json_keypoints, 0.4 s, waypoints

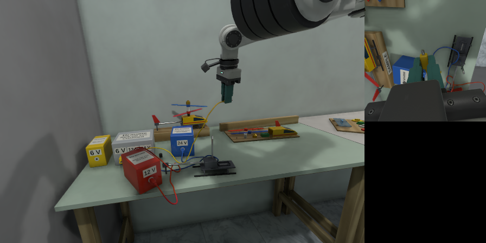R 620 -277 255, 16 -15 -98, -89 40 -20, 12. Base. Camera 210 299 369, 74 -61 -28, -65 -76 -6
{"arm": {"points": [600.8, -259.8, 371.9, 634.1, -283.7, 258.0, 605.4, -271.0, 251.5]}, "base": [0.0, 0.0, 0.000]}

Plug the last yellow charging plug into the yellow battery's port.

{"arm": {"points": [652.3, -185.1, 399.2, 682.4, -201.0, 283.6, 663.1, -195.9, 279.7]}, "base": [-0.1, 0.0, 0.000]}
